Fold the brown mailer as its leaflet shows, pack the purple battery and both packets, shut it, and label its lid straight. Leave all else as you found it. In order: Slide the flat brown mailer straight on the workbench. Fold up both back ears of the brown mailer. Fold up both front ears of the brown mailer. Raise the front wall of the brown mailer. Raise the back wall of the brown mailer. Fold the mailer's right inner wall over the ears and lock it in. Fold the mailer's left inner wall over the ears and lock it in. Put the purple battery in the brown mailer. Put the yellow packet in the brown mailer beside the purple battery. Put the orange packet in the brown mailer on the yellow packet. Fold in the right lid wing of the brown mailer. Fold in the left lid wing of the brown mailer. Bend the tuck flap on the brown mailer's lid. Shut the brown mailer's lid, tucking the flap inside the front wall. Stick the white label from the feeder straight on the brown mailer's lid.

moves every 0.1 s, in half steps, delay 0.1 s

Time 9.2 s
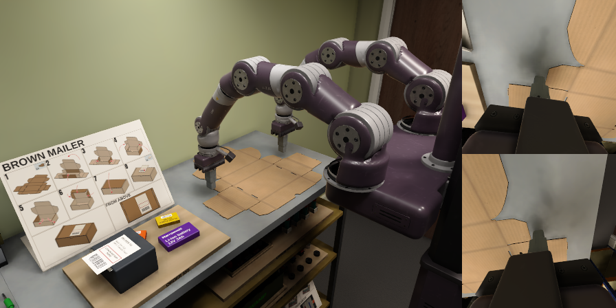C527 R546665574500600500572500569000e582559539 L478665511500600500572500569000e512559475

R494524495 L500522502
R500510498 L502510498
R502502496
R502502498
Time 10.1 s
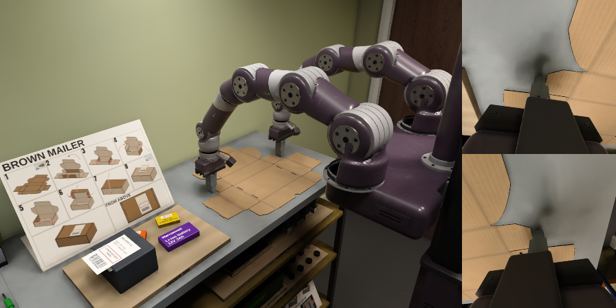C527 R544668573500600500573500569000e581562538 L479667512500600500572500569000e513561476

hold
hold
R497490494 L506490501
R495480493 L508480503
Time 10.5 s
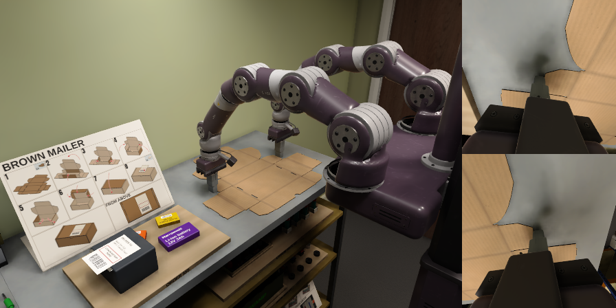C527 R544668572500600500573500569000e581562538 L479667512500600499572501569000e513561476

R491472491 L509472507
R489468487 L513468509
R487468485 L517468512
R487474485 L515474512
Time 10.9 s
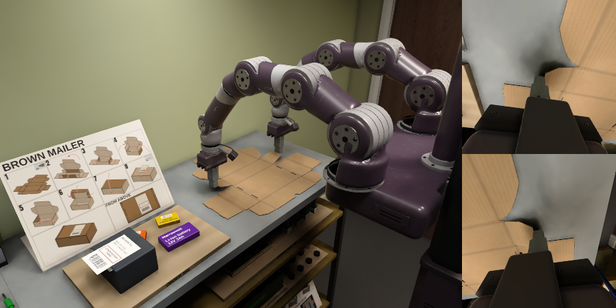C527 R543661571501600501573499569000e581557536 L480660513499600499572501569000e515556476

R500500498 L502500500
R513524509 L489524487
R513524509 L489524487
hold
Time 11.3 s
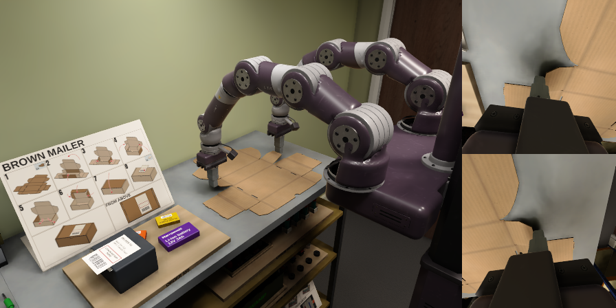C527 R544664572500600500573500569000e581559537 L479663512500600499572500569000e514558476

hold
hold
hold
hold
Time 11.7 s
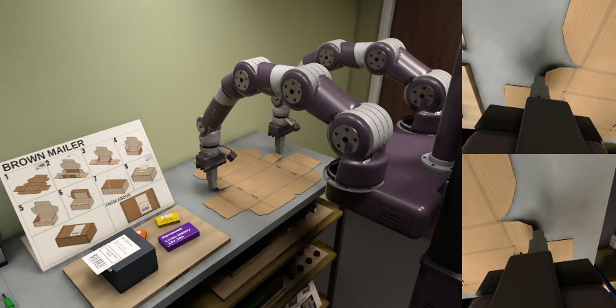C527 R544663572500600500573500569000e581558537 L479663512500600500572500569000e514557475

R502514500 L500514498
R502528500 L500528498
R498522496 L504522502
R491502491 L509502507
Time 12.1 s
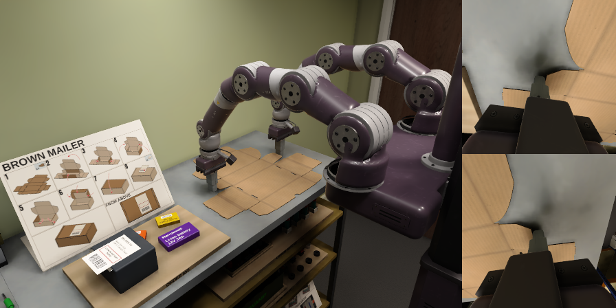C527 R544668572500600500573500569000e581562538 L479667512500600500572500569000e513561476

R491482487 L511480507
R489466485500502500500 L515466510
R486460482 L519462514
R480462478 L524462519
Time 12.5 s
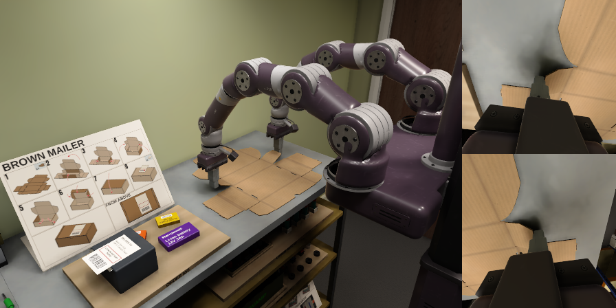C527 R542662570500600500573499568000e580557536 L481661514499600500573501569000e515556477

R476466475 L528464523
R473468471 L532468525
R467474469 L535474530
R463482464 L537482532
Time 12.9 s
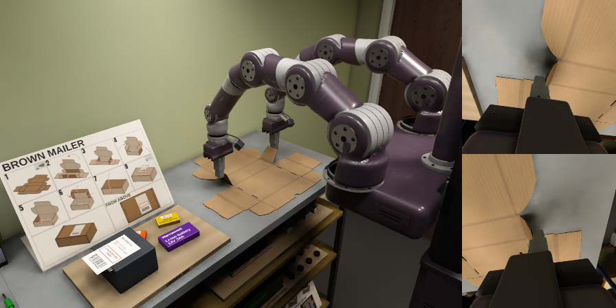C527 R536655565500600500573500568000e578553532 L487655520500600500572500569000e520552479

R463492464 L539492534
R463502464 L539502534
R465514466 L535514532
R471524471 L531522527
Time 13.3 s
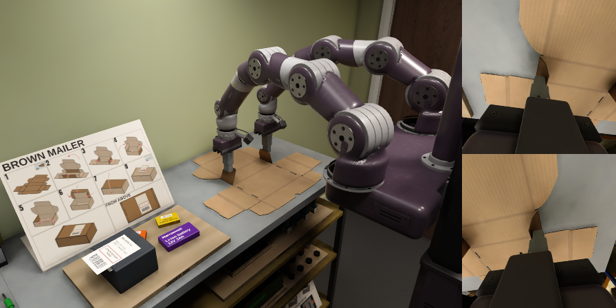C527 R528656557500600500573500568000e573555527 L494655527500600500572500569000e524553483

R476532477 L526532521
R484536482 L521538514
R491538489 L513538507
R495534491 L508534505
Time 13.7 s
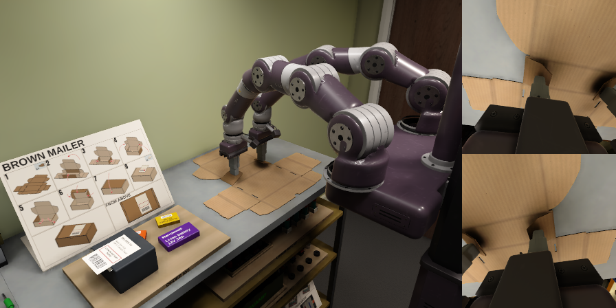C527 R524664554500600500573500568000e570562526 L499663531500600500572500569000e526560486

R498520496 L504520502
hold
L502504498
hold
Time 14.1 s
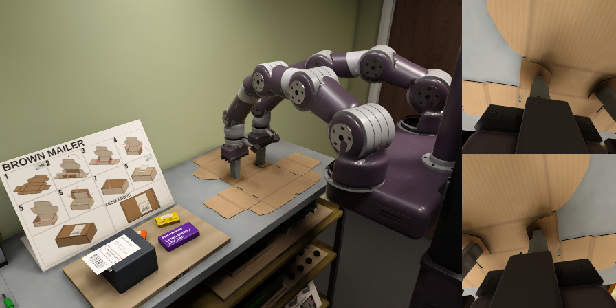C527 R524666553500600500573500568000e570564526 L499665531500600500572500569000e526563486

R502500498 L502498498
R502474498 L502474498
R502444496 L502444496
R513418493 L505418488
R527416487 L511416471
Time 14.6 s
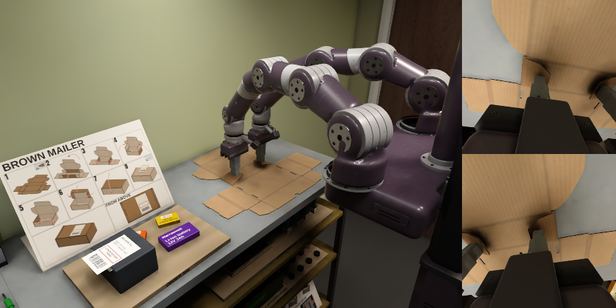C527 R524659553500600500573500568000e571555525 L499658531500600500572500569000e527553485

R555446475 L520446442
R582484466 L527484416
R594506463 L528506404
R596514468 L526512402
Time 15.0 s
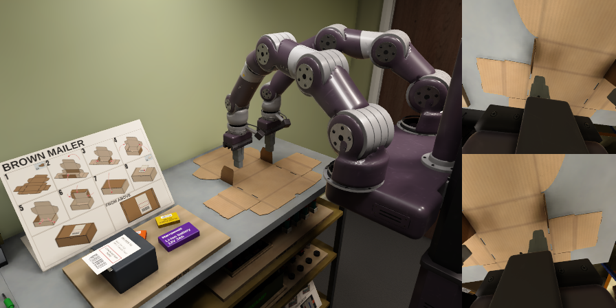C527 R537650548500600500573500568000e579541522 L503650518500600501572500569000e529539477

R595522473 L520520404
R597530480498498500500 L514530403
R594534483 L510534404
R592534483 L508534406
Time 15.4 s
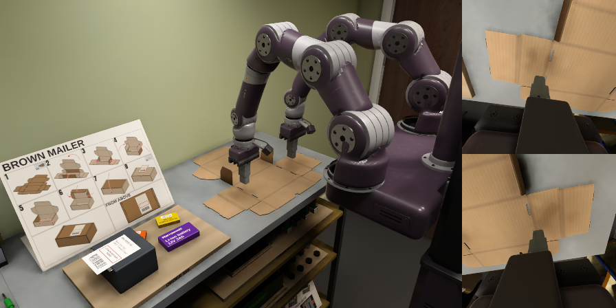C527 R557656544499600500573501569000e586537524 L507655497500600501572500569000e526536471

R586530485 L509530412
R576526486 L508524424
R558520488 L506518442
R539514492 L504514460
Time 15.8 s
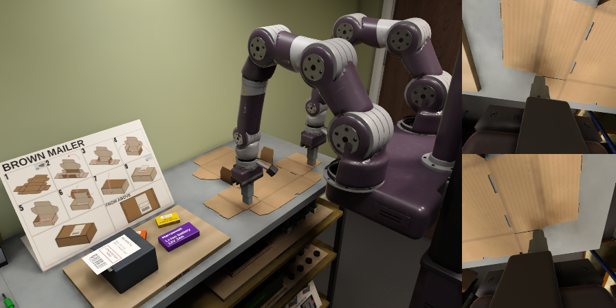C527 R574662541500600500573500569000e591538527 L508661480500600500572500569000e522538465

R521506496 L504508478
R508502497
hold
L500498498
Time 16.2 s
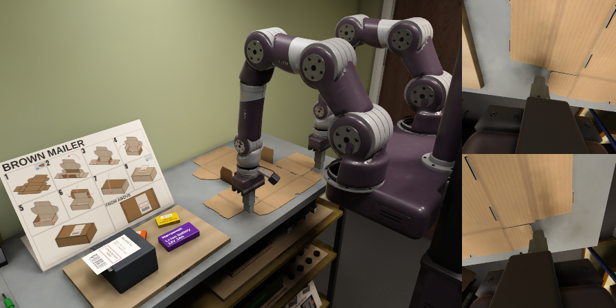C527 R578664540500600500573500569000e592539528 L509663476500600500572500569000e521538465

R502500500 L502500498
R502512500 L508510499
R504522498 L514520501
R504522498 L512522501
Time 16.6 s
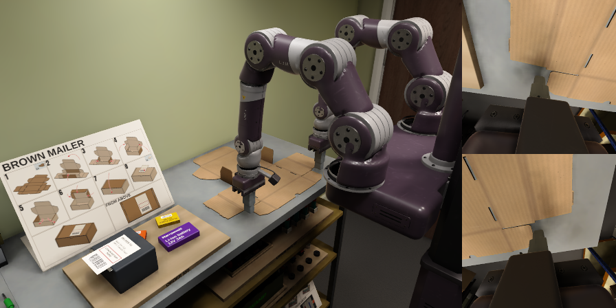C527 R578665540500600500573500569000e591541529 L510665476500600500572500569000e521540466

R502516498 L506518501
R500508498
hold
hold
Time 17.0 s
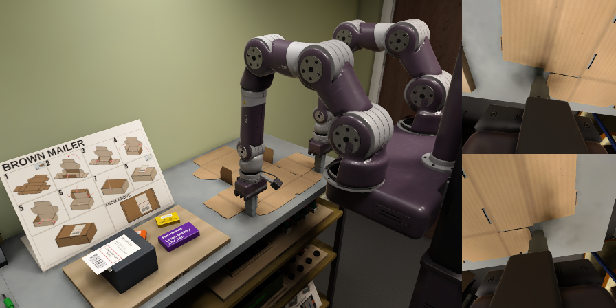C527 R578668540500600500573500569000e591543529 L511668477500600500572500569000e520542467

L500504500
L500506500
hold
hold
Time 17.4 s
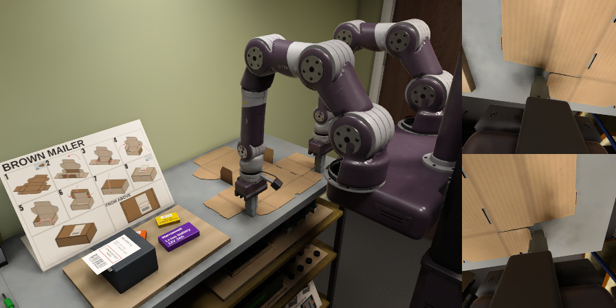C527 R578668540500600500573500569000e591543529 L511668477500600500572500569000e520542467

R495500493 L506502505
R489498489 L511500509
L509498507
hold
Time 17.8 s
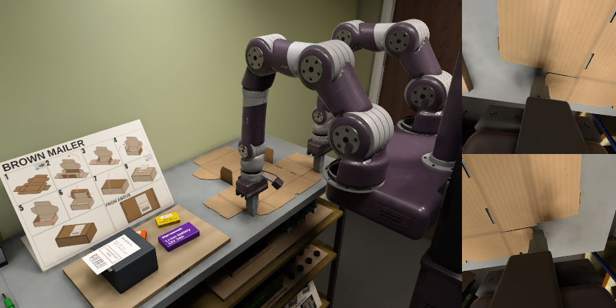C527 R577668539500600500573500569000e590543528 L511668478500600500572500569000e522542468

R500498496
hold
R500496496
R496490496 L506490503
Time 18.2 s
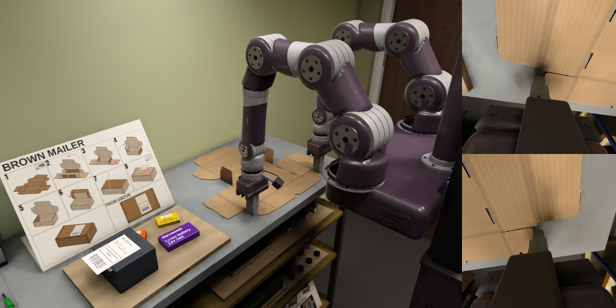C527 R577668539500600500573500569000e590543528 L512668478500600500572500569000e522542468

R495482493 L508482505
R493474491 L509474509
R491470489 L511470509
R487468487 L515468512
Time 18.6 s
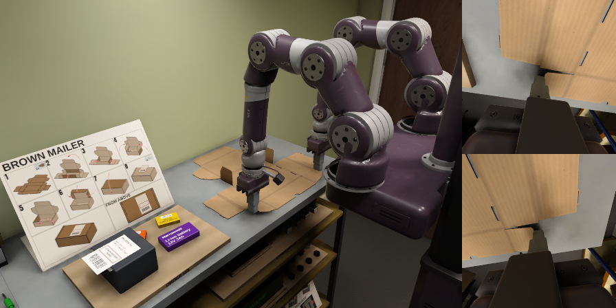C527 R576663539501600501573499569000e590539526 L512663479499600499572501569000e524538467

R485474486 L515476512
R498500498 L502500500
R513524511 L489524487
R513524509 L489524487
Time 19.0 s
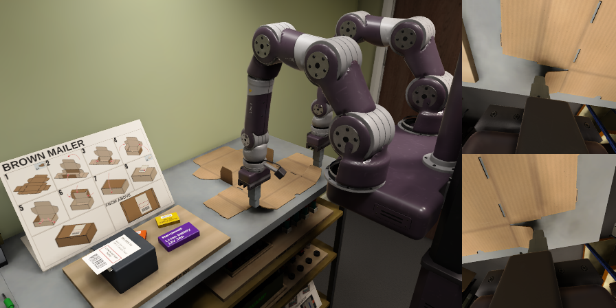C527 R576662539500600500573499569000e591538526 L512662478500600500572501569000e524537467

hold
hold
hold
hold
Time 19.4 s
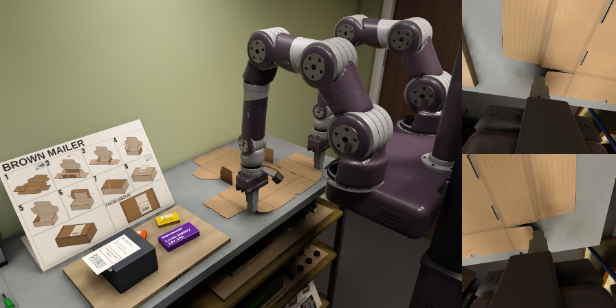C527 R577663539500600500573500569000e591539527 L512663478500600500572500569000e523538466

hold
R500514502 L498514500
R500528500 L498528500
R497522494 L504522502
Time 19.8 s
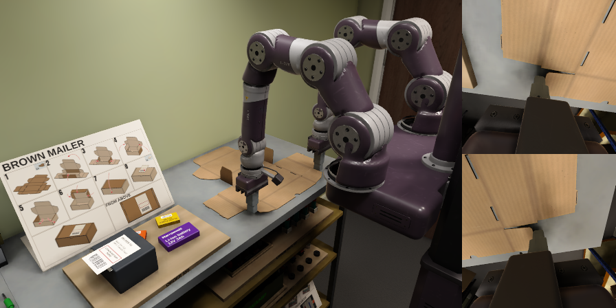C527 R577667539500600500573500569000e590542528 L511666478500600500572500569000e522541467

R493502489 L509502507
R491480489 L513480507
R489468487 L515466510
R485462484 L519462514
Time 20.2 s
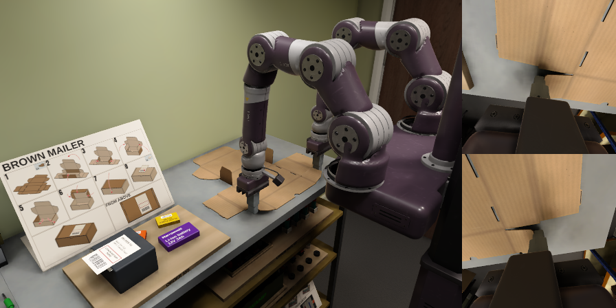C527 R575664538500600500573500569000e590539526 L513664479500600500573500569000e524539468

R480462480 L522464518
R474466475 L526466523
R471468471 L529468527
R467476469 L535476532
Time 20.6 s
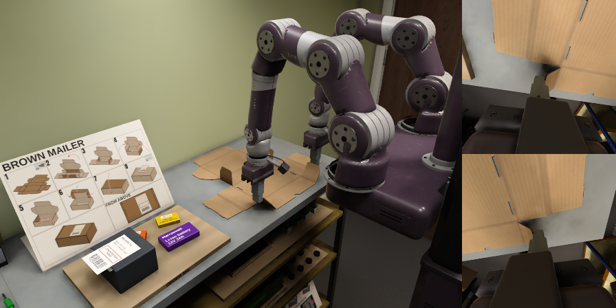C527 R571656533501600500573500569000e589533520 L518656484500600500573501569000e530532468

R463482466 L539482534
R464494462 L541492534
R464504462 L539504532
R467514467 L535516530
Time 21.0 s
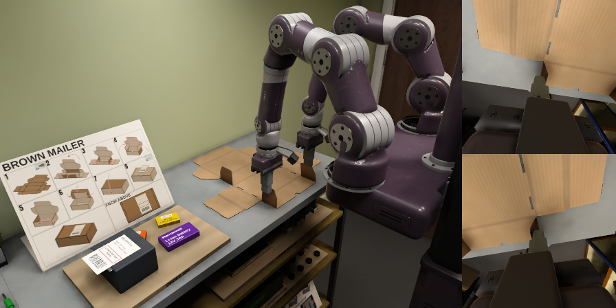C527 R563655526501600500573499569000e584533514 L526655491500600500572501569000e537532472

R471522473 L529522527
R476532477 L524530523
R482536482 L520538516
R489538487 L513540509
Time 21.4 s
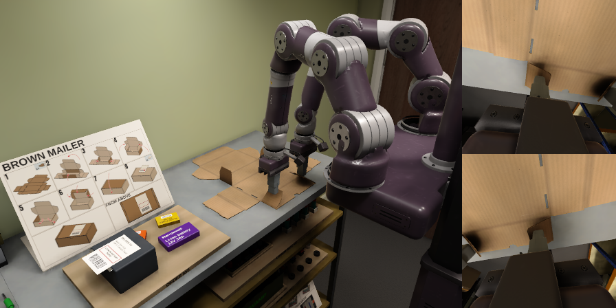C527 R557662521500600500573500569000e579539511 L531661496500600500572500569000e540538478

R495534493 L508534503
R500520496 L504518500
L502506498
R502502498500500500510 L502498498
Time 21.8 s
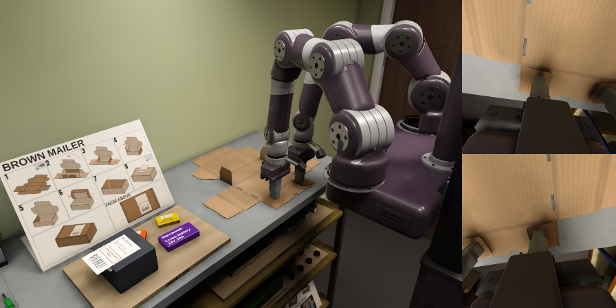C527 R557665520500600500573500569000e577542512 L531665497500600500572500569000e540541480

R502500500500500500505
R500500500
R500500498
hold
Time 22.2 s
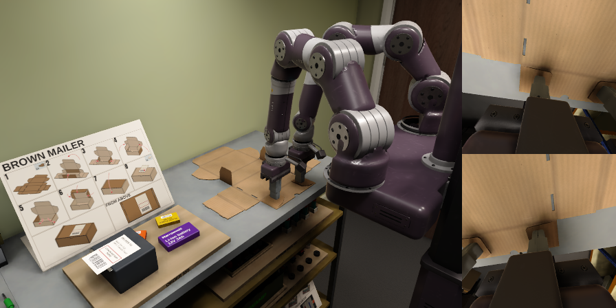C527 R557666520500600500573500569000e577542512 L532665497500600500572500569000e540541480

R500482498 L500480498
R500450498 L500446498
R494426503500496502500 L500428498500510500500
R480420514501486506500 L500432496500530500500
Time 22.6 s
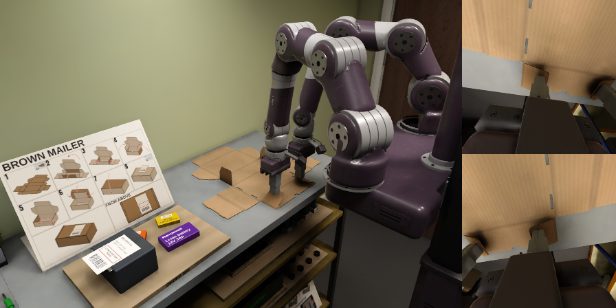C527 R556657521500600500572500569000e580535510 L531656497500600500574500567000e541533476

R459436528501470514507 L497448494500550500510
R439468542500452524500 L493468491500564500500
R426490551501440532523 L491484487498572500516
R424498553503436534500 L489492485498574500500
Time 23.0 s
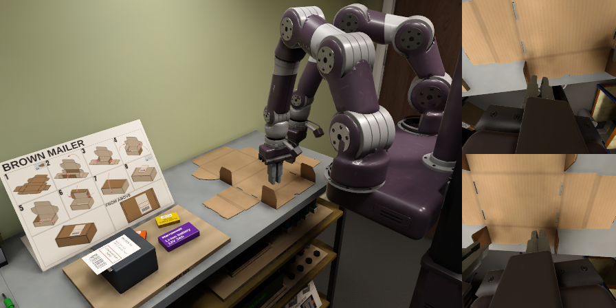C527 R544649528483599497546510588026e585532513 L530649495500600500596500529026e541527472

R423498546502436536523 L490496481500574500517
R420500536500434536500 L488498479500576500500
R416506520500434536522 L488498479500576500518
R411514501502436536500 L488498481500576500500
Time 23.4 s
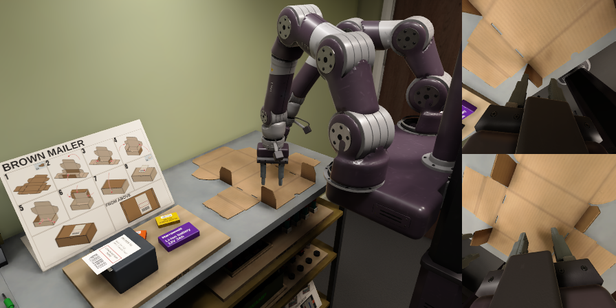C527 R526649536463591484496516599072e586544520 L527648491500600500597500474061e539526469

R409520487502436536512 L488500481500574500517
R409520481500436536500 L488498481500574500500
R412522479502436536500 L491498485500558500500
R414526477504438539500 L497498492500530500500
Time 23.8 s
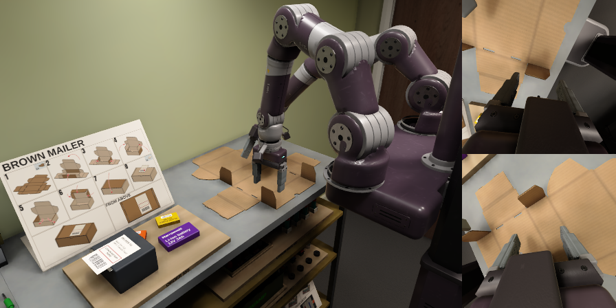C527 R507653533453581464448507585084e579563524 L525648488500600500572500430078e537526467

R422534472503454532500
R439542466500478516500
R455542463
R469536469e477542488 Le500502504
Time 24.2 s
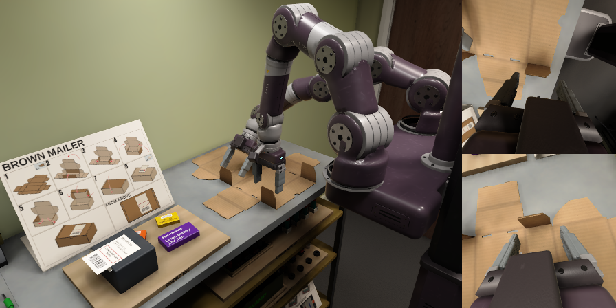C527 R493661526451574454430498572084e573582523 L525648488500600500569500427078e537526467

R482524480500502500470e484524494 Le497502506
hold
hold
hold
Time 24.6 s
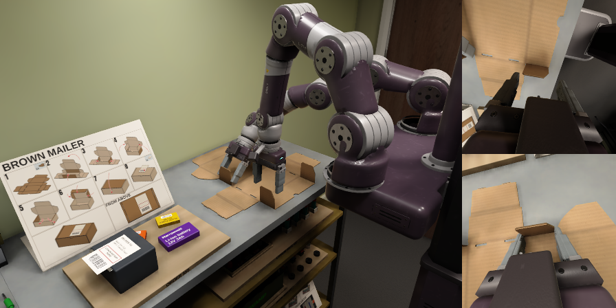C527 R490664524451574454431498572061e571585522 L525648487500600500569500428078e537525468

hold
R502500496500500500492
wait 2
R502504498 L496532502
R502508498 L490564503
R502510498 L492576501500502500500
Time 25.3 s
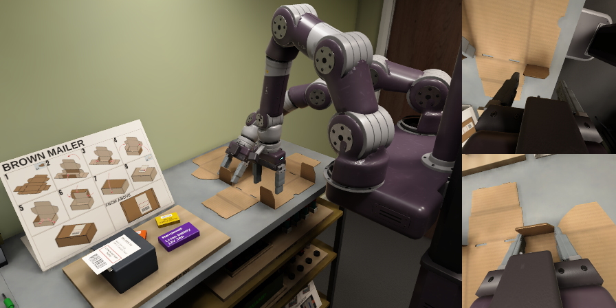C527 R490664524450574454431498572061e571585522 L524653488500600500569500428078e534531471

L496568502
L493540509
L486508515
L484490516
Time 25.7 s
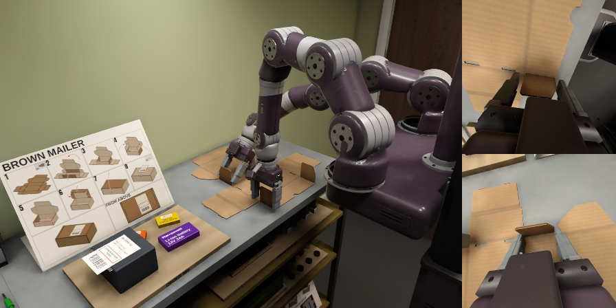C527 R490664524450573454431498572061e571586522 L522664489500600500568500427078e531540475

L484484518
L482478522
L479472524
L475470528
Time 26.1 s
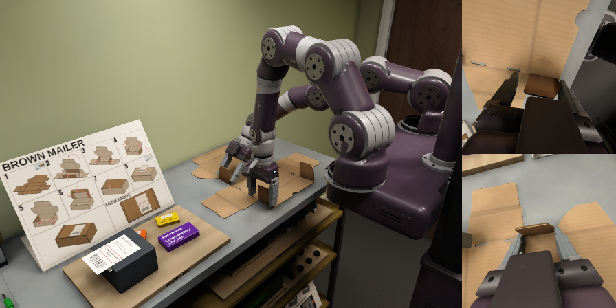C527 R490664525449574455432498573061e571586523 L520661491501600498568498427081e531537474

L473468531506500505482
L470470533
L468472537507500507479
L464484541
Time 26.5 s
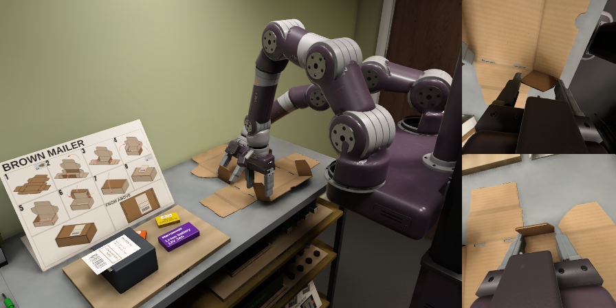C527 R489664526448574457432496574061e571586522 L517654494503600496568495427068e531533473

L459496544509498509490
L455512548507498507503
L453522549
L469524533
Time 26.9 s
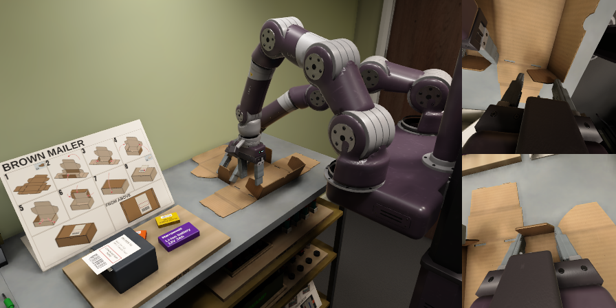C527 R489664525449574456432497573061e571586523 L509650504502600498568497427059e528536475

hold
hold
L496514502
L496514502505500507500
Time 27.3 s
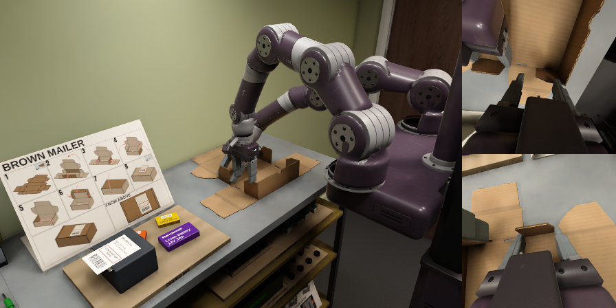C527 R489664525449574456432497573061e571586522 L507651506502600498568497427060e528537475

hold
hold
R507500493498496496527 L498514500
R504492496 L500512496
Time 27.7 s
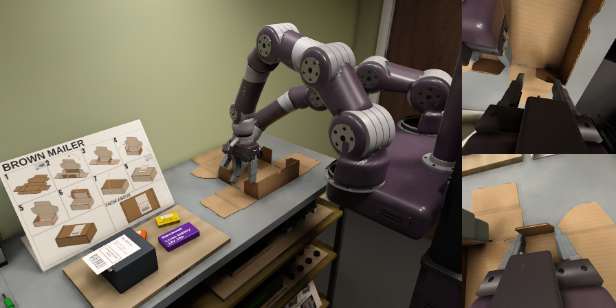C527 R489664525449574455432497573061e571586522 L507651506502600498568497427060e528537475

R502490498500498498500
R502488504
R520476516
R539460528500500498500
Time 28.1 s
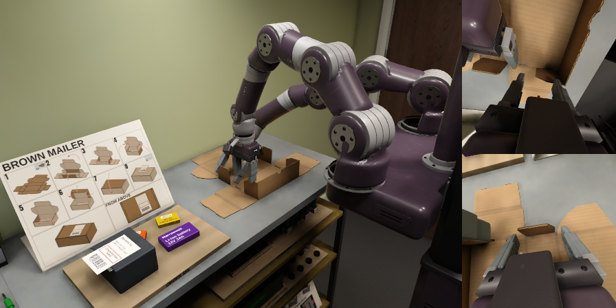C527 R491662525450574455431498573088e571582523 L507651506501600499568498427059e528536475

R558446522502500496500
R572442503502498496479
R577448474502498496500
R578458446503500494474
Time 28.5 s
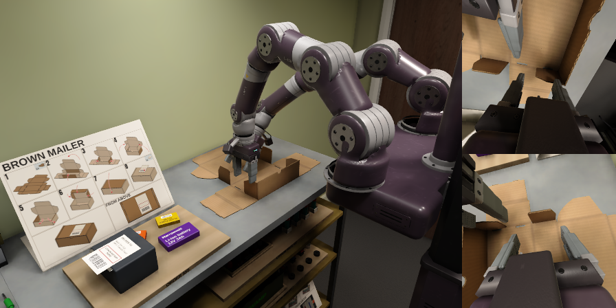C527 R503651529451575456431498573067e578563523 L507651506501600499568498427059e528536475

R577466431
R576470425501498494491
R572482421501498494500
R563498418501500494500
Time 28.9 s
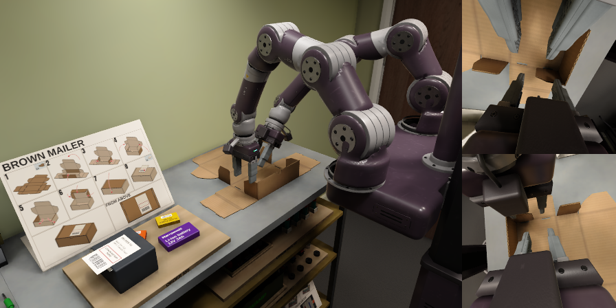C527 R519645515453578458432499573036e587548514 L507651506501600499568498427059e528537475

R538526427
R512548445500498496500
R495552465502498496500
R492540481
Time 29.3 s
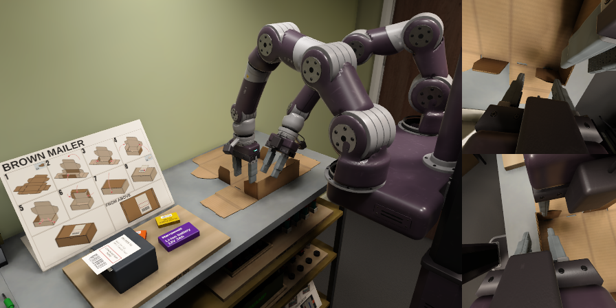C527 R526651501456580459432500573036e587550508 L507651506501600499568499427059e528537475

R495520491
R498506498
hold
R500498500500500500464
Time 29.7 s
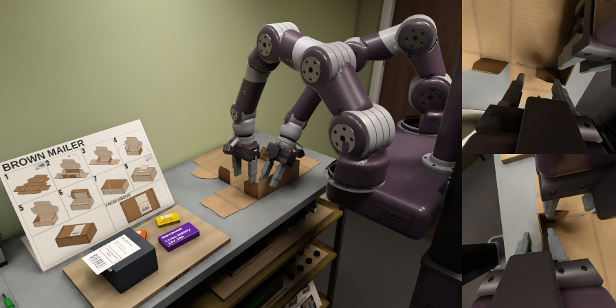C527 R525655500456580459432500573036e586553508 L507651506501600499568498427059e528537475

hold
hold
hold
hold
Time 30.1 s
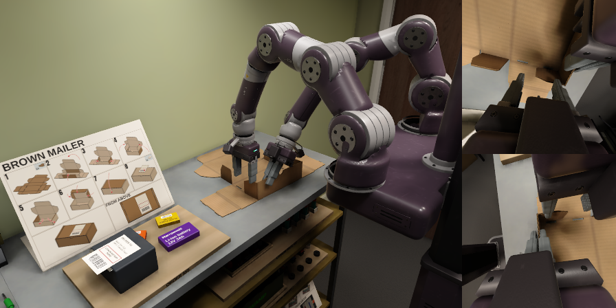C527 R525655500456580459432500573007e586552508 L507651506501600499568498427059e528537475

hold
R502504498 L491490507504500502504
R500506498 L480470520504500502511
L459472546
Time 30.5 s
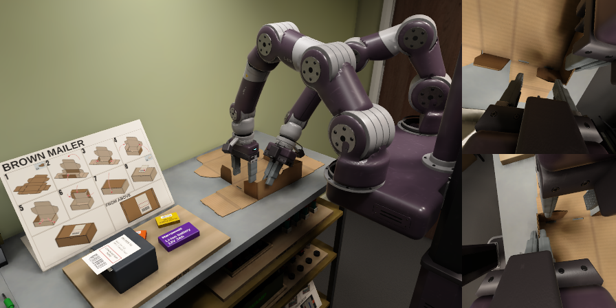C527 R525655500456580459432500573007e586552508 L505648508501600500568499427070e528536474

L445488563500500502506
L441500566
L448502559
L459502546
